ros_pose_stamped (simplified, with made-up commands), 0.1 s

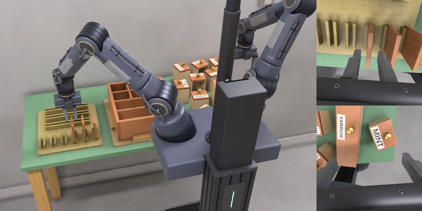R 320 -256 245, 0 0 -100, 1 -100 0, 110. L 311 548 128, 0 0 -100, -1 -100 0, 28. Base. Camera -1039 509 1147, 78 -21 -59, -26 -97 0
right_pose: {position: {x: 0.3196, y: -0.2561, z: 0.2450}, orientation: {x: 1.000, y: 0.004, z: -0.001, w: 0.001}}
right_gripper: {position: 0.1100}
left_pose: {position: {x: 0.3108, y: 0.5484, z: 0.1276}, orientation: {x: 1.000, y: -0.006, z: -0.001, w: 0.002}}
left_gripper: {position: 0.0276}
base: {forward: 0.0000, left: 0.0000, turn_left: 0.000}

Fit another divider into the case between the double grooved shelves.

right_pose: {position: {x: 0.3197, y: -0.2560, z: 0.2450}, orientation: {x: 1.000, y: 0.004, z: -0.001, w: 0.001}}
left_pose: {position: {x: 0.3114, y: 0.5476, z: 0.1036}, orientation: {x: 1.000, y: -0.006, z: 0.000, w: 0.002}}
base: {forward: 0.0001, left: 0.0000, turn_left: 0.000}
